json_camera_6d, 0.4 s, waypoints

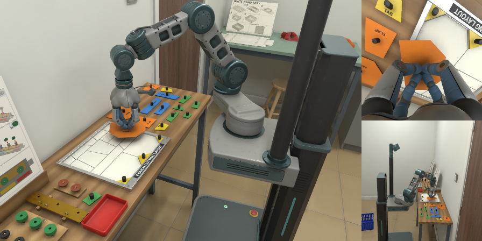R -202 14 1050, -4 85 53, -63 39 -67, 6, tips 0 -12 157, 13 0 157, 0 13 157, -13 0 157. Base. Camera 634, 3 -85 -53
{"arm": {"position": [-0.202, 0.014, 1.050], "rotation": [0.775, 0.356, -0.522, -0.631, 0.390, -0.671], "gripper": 0.006, "thumb": [0.000, -0.012, 0.157], "index": [0.013, 0.000, 0.157], "middle": [0.000, 0.013, 0.157], "ring": [-0.013, 0.000, 0.157]}, "base": [0.000, 0.000, 0.000]}

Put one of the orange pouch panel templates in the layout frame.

{"arm": {"position": [-0.199, 0.075, 0.953], "rotation": [0.999, 0.009, 0.050, 0.038, 0.522, -0.852], "gripper": 0.000, "thumb": [0.000, 0.001, 0.149], "index": [-0.008, 0.000, 0.144], "middle": [0.000, -0.008, 0.144], "ring": [0.009, 0.000, 0.143]}, "base": [0.000, 0.000, -0.001]}
